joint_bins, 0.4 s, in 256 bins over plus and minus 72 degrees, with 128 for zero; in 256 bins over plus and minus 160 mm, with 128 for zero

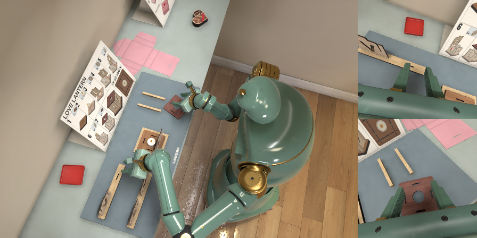R joints 25 -7 -34 137 29 -161 -77, 456 -156 885, 62 -32 -71, -46 -89 0, 54. L joints 90 54 -72 120 -164 98 37, 600 243 951, 69 4 -72, 6 -100 0, 30. Torso joints 220. Camera 356 620 2299, 5 -43 -90, -98 -21 4

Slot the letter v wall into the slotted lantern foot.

128 128 128 128 128 128 128 126 169 112 77 103 132 146 174 69 129
